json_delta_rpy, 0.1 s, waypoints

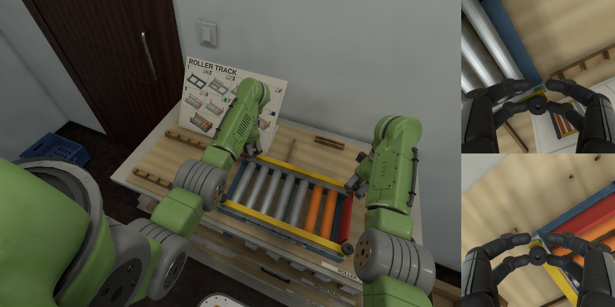R 600 -203 985, -4 -8 -100, -85 53 -1, 17, tips 19 -17 130, 18 16 130, -18 19 131, -18 -21 132. L 593 200 980, -8 4 -100, 48 88 -1, 17, tips 19 17 131, 18 -16 130, -18 -20 132, -18 20 132. Base. Head 24 52. Camera 103 32 1637, 56 25 -79, 41 -91 0

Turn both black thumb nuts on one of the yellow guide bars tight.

{"right": {"position": {"x": -8.4, "y": 13.8, "z": -2.0}, "rotation": {"roll": 0.3, "pitch": 0.1, "yaw": -55.5}, "grip": 0.14, "thumb": {"thumb_x": 0.0, "thumb_y": -0.2, "thumb_z": 0.1}, "index": {"index_x": 0.0, "index_y": 0.8, "index_z": 0.3}, "middle": {"middle_x": 0.0, "middle_y": -4.8, "middle_z": -1.9}, "ring": {"ring_x": 0.0, "ring_y": 8.7, "ring_z": -3.0}}, "left": {"position": {"x": 13.8, "y": 8.4, "z": 0.0}, "rotation": {"roll": 0.3, "pitch": 0.0, "yaw": -56.1}, "thumb": {"thumb_x": -0.1, "thumb_y": 0.4, "thumb_z": -0.6}, "index": {"index_x": 0.0, "index_y": -0.8, "index_z": 0.3}, "middle": {"middle_x": 0.0, "middle_y": 8.2, "middle_z": -2.7}, "ring": {"ring_x": 0.0, "ring_y": -8.2, "ring_z": -2.8}}, "base": {"forward": -0.4, "left": 0.6, "turn_left": 0.0}, "head": {"pan": -0.4, "tilt": 0.0}}
